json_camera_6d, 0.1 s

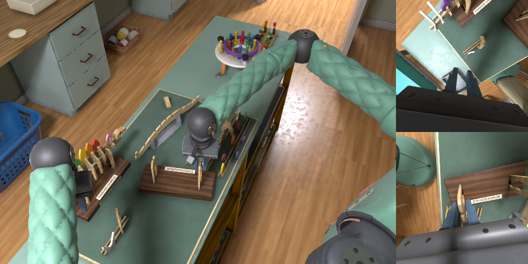R 8 113 1170, -1 68 74, -99 -10 8, 20. L -306 195 898, 0 68 73, 97 -19 17, 20. Camera 1069, 0 -68 -73
{"right": {"position": [0.008, 0.113, 1.170], "rotation": [-0.129, 0.729, -0.673, -0.992, -0.098, 0.083], "gripper": 0.020}, "left": {"position": [-0.306, 0.195, 0.898], "rotation": [-0.256, -0.709, 0.658, 0.967, -0.190, 0.172], "gripper": 0.020}}

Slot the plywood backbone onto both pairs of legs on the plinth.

{"right": {"position": [0.008, 0.102, 1.159], "rotation": [-0.129, 0.729, -0.673, -0.992, -0.098, 0.083], "gripper": 0.020}, "left": {"position": [-0.306, 0.196, 0.898], "rotation": [-0.256, -0.709, 0.658, 0.967, -0.191, 0.171], "gripper": 0.020}}
